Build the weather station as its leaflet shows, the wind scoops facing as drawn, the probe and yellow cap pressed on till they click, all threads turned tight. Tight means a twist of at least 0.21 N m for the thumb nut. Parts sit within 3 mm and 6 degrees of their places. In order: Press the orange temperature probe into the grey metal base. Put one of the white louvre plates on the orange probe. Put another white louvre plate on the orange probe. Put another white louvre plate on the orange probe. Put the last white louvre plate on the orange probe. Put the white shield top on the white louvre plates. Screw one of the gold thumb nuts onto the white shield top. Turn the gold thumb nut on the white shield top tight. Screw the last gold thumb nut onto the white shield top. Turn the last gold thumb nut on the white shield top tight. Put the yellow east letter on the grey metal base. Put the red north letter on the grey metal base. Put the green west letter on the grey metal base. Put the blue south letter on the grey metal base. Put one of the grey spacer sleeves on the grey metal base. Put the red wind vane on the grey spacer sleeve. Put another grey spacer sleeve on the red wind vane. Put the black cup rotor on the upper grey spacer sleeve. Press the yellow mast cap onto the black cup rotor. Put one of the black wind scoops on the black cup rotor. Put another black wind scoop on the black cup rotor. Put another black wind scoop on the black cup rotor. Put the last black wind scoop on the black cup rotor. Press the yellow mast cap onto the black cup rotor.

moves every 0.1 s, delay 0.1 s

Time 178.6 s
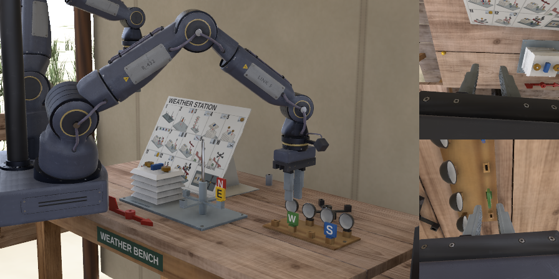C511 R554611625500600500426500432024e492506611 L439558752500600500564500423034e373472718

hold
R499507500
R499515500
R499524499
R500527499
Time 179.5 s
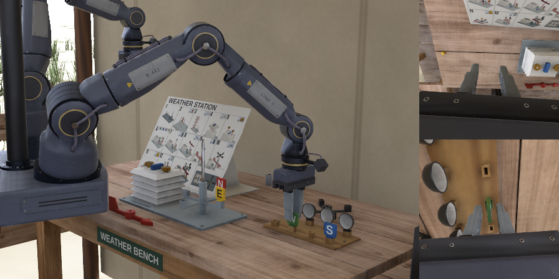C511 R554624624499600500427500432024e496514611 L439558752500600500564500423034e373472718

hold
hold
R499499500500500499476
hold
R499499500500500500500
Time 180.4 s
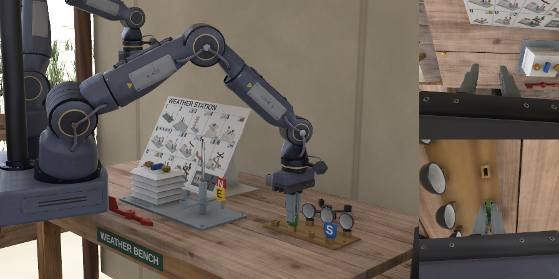C511 R554625624500600500427500432005e496514611 L439558752500600500564500423034e373472718

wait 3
R499491499
R498482501
R494471507
R488467515
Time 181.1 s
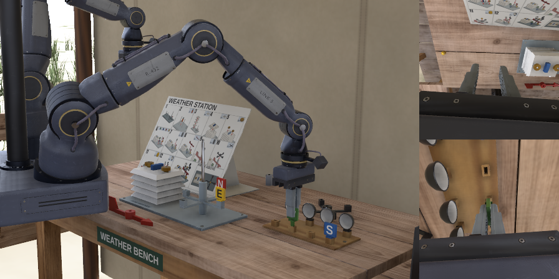C511 R553620625500600500427500432005e495512611 L439558752500600500564500423034e373472718

R478468529
R468472543
R462476549
R459478548
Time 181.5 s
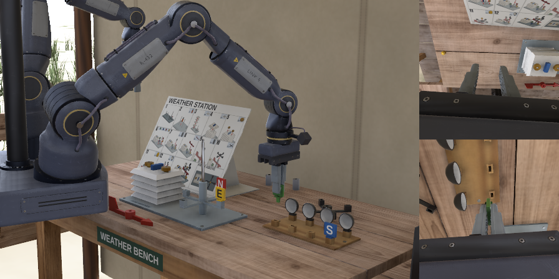C511 R543608638500600500427500432005e487501615 L439558752500600500564500423034e373472718

R454480545
R452481541
R447483538
R444485535
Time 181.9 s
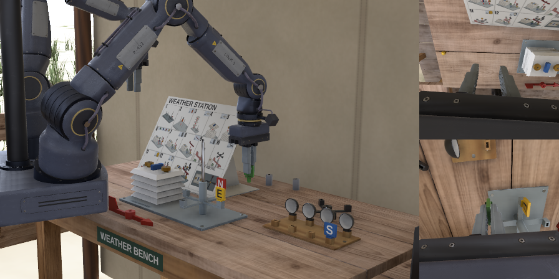C511 R525600657500600500427500432005e476491623 L439558752500600500564500423034e373472718

R442488528
R440490524
R439494519
R441502516
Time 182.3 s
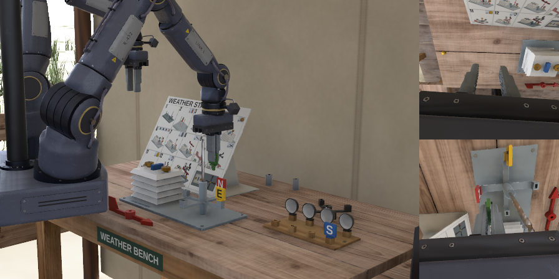C511 R500596669501600500427500432005e462483628 L439558752500600500564500423034e373472718

R457520509
R474536503
R489536498
R496524498
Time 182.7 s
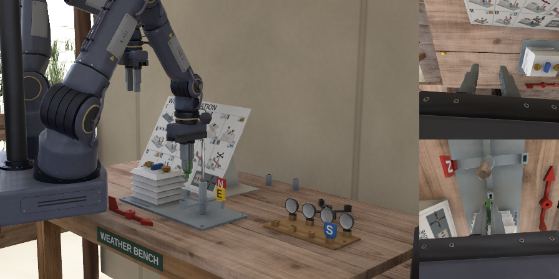C511 R485605672500600500427500432005e456482634 L439558752500600500564500423034e374472718

R499510499 L499499498
R499503499
hold
hold
hold
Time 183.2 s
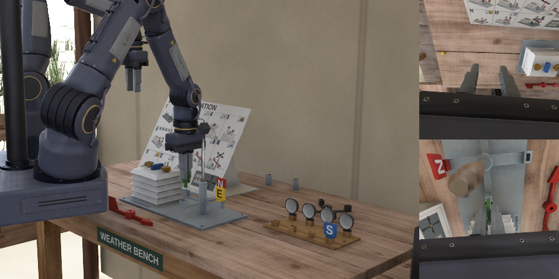C511 R484610672500600500427500432005e458485638 L439558752500600500564500423034e373472718

hold
R500500498
hold
R500500498
hold
R500499499
hold
R500502499
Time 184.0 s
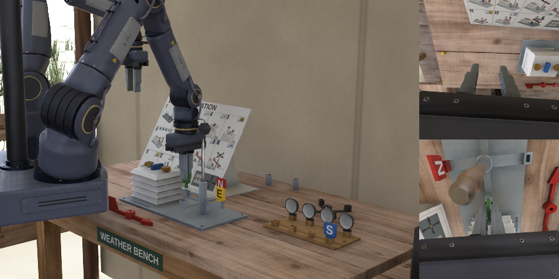C511 R484610671500600500427500432005e459485638 L439558752500600500564500423034e374472718

R500506499
R500509499
R499509499
R500509499
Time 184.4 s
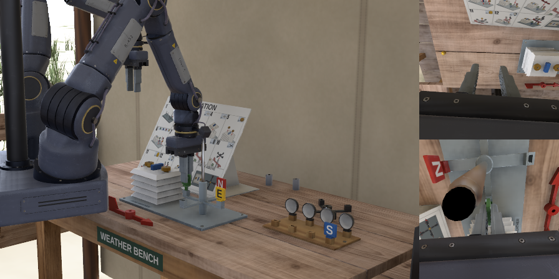C511 R485613671500600500427500432005e460486639 L439558752500600500564500423034e374472718

R500508499
hold
R499501499
hold
hold
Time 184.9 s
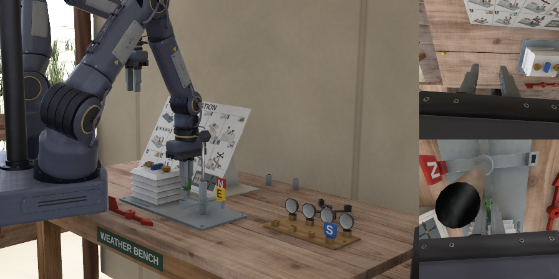C511 R485615671500600500427500432005e461488641 L439558752500600500564500423034e374471718

R499501499500500500519
hold
hold
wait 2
R500499499
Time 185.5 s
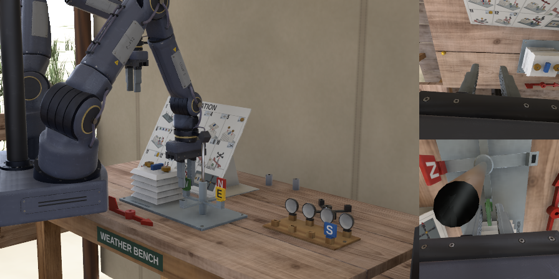C511 R485616671500600500427500432024e461488641 L439558752500600500564500423034e374472718

R500495499
R500488499e500494490
R503476499e496488483
R508463498e492483477
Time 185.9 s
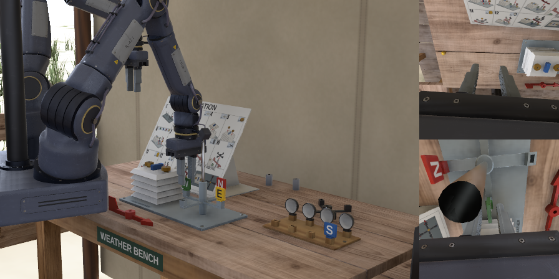C511 R485612671500600500427500432024e461487639 L439558752500600500564500423034e373472718

R521455497
R536456495
R549464491
R556473485
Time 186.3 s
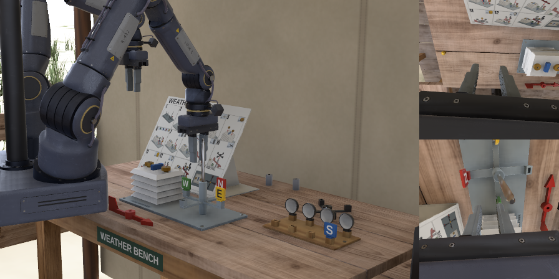C511 R496595670500600500427500432024e459481629 L439558752500600500564500423034e374471718

R558484478
R558492473
R556498469
R554502466
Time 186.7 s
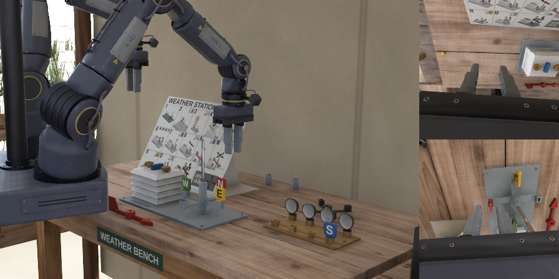C511 R520589661500600500427500432024e467484623 L439558752500600500564500423034e374471718

R551505462
R549508458
R545510456
R542512454
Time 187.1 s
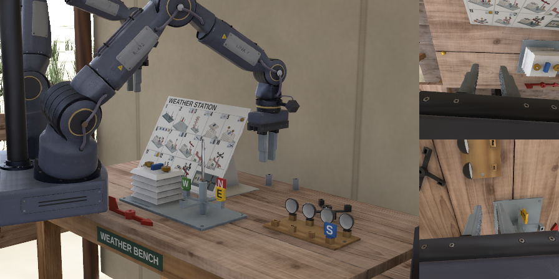C511 R541592645500600500427500432024e478492618 L439558752500600500564500423034e373471718

R541514452
R539515450
R537517449
R535518449
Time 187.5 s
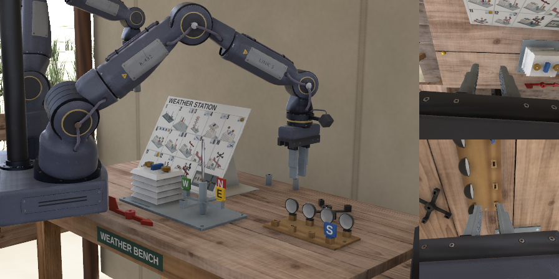C511 R558598626499600500427500432024e489502611 L439558752500600500564500423034e373471718

R533520450
R529520454
R521519466
R511518482
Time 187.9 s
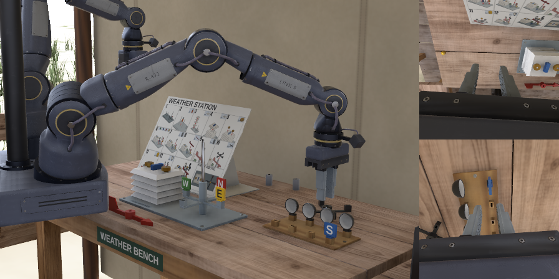C511 R572606606499600500427500432024e498517603 L439558752500600500564500423034e373471718

R504513494
R500506499
hold
hold
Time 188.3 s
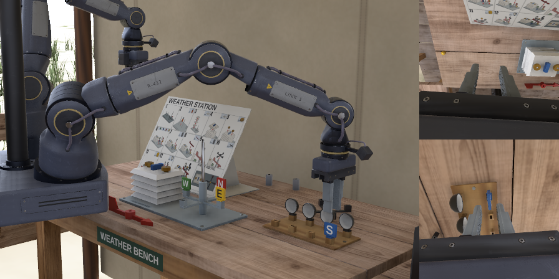C511 R574611603500600500427500432024e501523601 L439558752500600500564500423034e373471718

hold
R499499500
R499500500
R499506500
R499514500
R499523500
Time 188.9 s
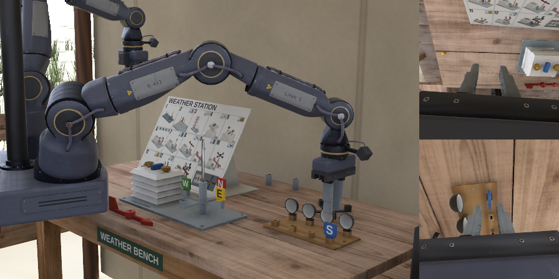C511 R574612603500600500427500432024e501524601 L439558752500600500564500423034e373471718

R499527500
R498525500
R499517500
R499509500
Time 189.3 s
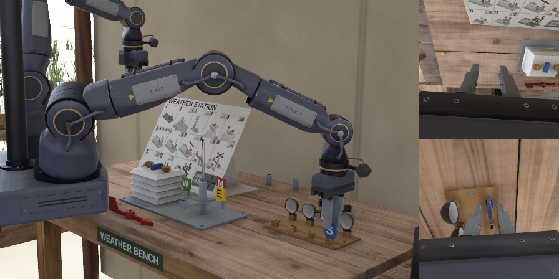C511 R574623603500600500427500432024e503530601 L439558752500600500564500423034e373471718

hold
hold
hold
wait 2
R498498500
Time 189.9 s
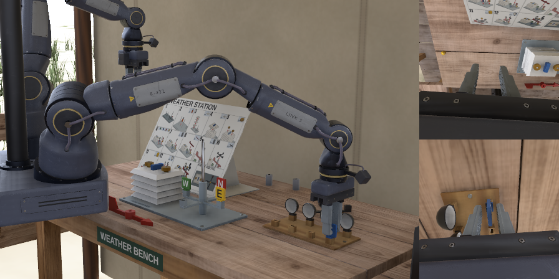C511 R574625603500600500427500432024e503531601 L439558752500600500564500423034e373471718

hold
hold
hold
R499499500500500500476
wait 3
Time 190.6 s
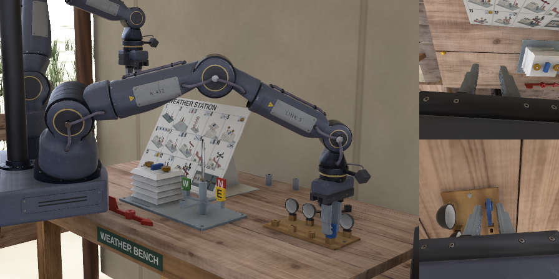C511 R573625603500600500427500432024e503531602 L439558752500600500564500423034e373471718

hold
hold
hold
hold
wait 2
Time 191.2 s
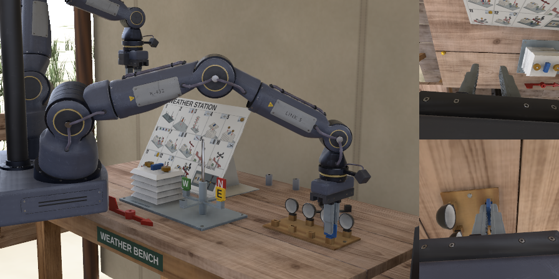C511 R573625603500600500427500432005e503531602 L439558752500600500564500423034e373471718

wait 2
R499492500
R498483501
R492472503
R484465507
R469465515
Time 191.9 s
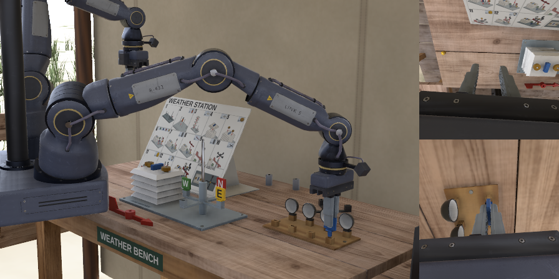C511 R572619604500600500427500432005e501526602 L439558752500600500564500423034e373471718

R455468522
R447472525
R445473526
R444477526
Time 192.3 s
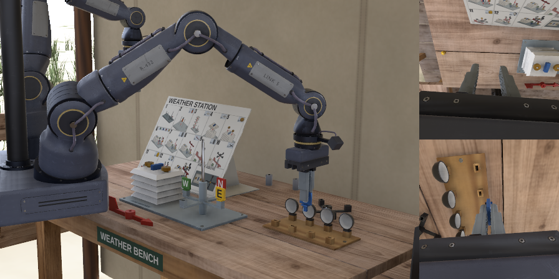C511 R556606612501600500427500432005e491504604 L439558752500600500564500423034e373471718

R443479527
R443483527
R442486528
R441490528
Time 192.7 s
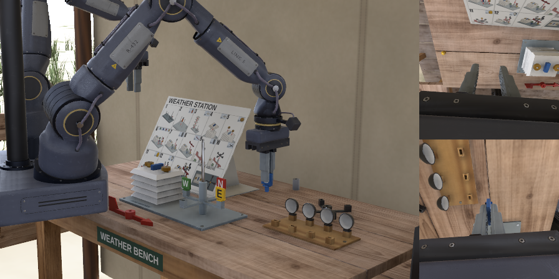C511 R534597623500600500427500432005e476487606 L439558752500600500564500423034e374471718

R442493527
R441496528
R441500528
R442505527
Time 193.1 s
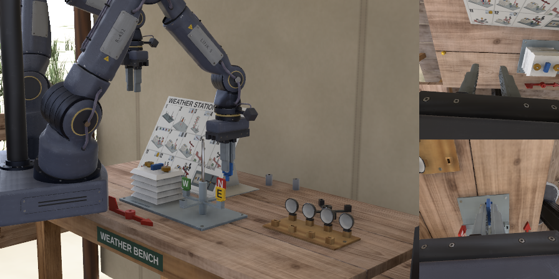C511 R509594634500600500427500432005e462478608 L439558752500600500564500423034e374471718

R446512525e487495512
R457524520
R470533514
R483530507
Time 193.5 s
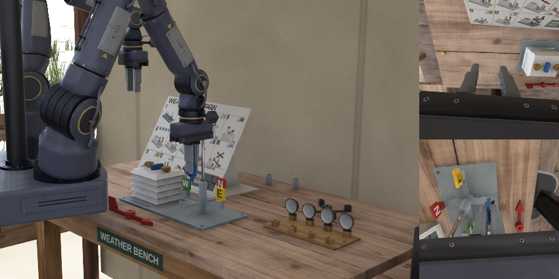C511 R488600645500600500427500432005e457476614 L439558752500600500564500423034e374472718

R493521502
R498510500
hold
hold
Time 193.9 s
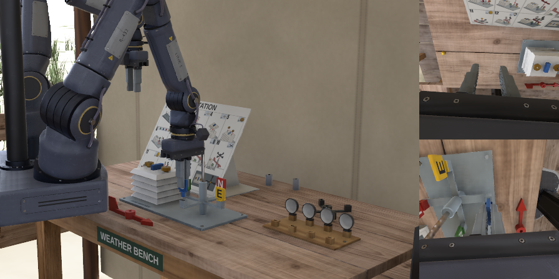C511 R483609647500600500427500432005e461480622 L439558752500600500564500423034e374471718

hold
hold
R500500499
hold
R500500499
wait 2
R500503499
R500506499
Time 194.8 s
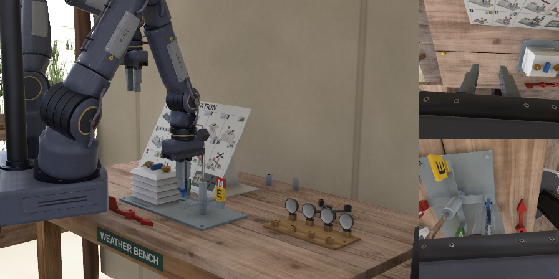C511 R484610647500600500427500432005e461480622 L439558752500600500564500423034e374471718

R500509499
R500509500
R499509499
R499508499
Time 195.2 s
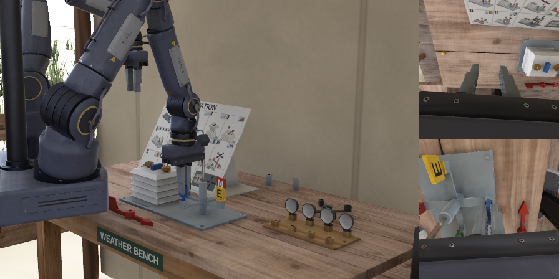C511 R484613647500600500427500432005e463482624 L439558752500600500564500423034e374471718

hold
hold
hold
R500501499500500500535
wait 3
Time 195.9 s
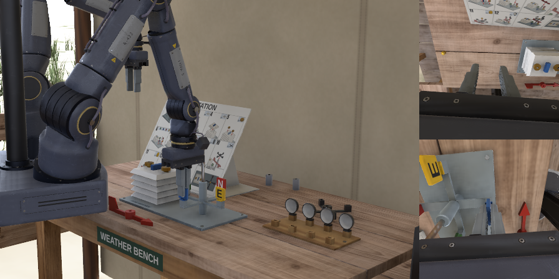C511 R484615647500600500427500432005e464483625 L439558752500600500564500423034e374471718

hold
hold
R499499500
hold
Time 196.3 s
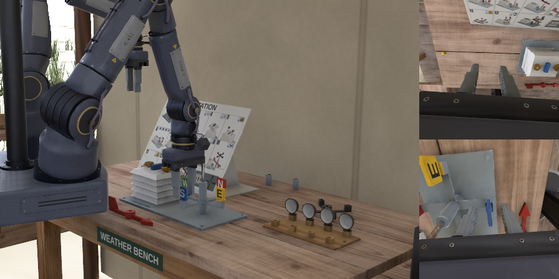C511 R484615647500600500427500432040e465483626 L439558752500600500564500423034e374472718

R499495499
R499486499
R503471497500499500500
R509456493500498499500
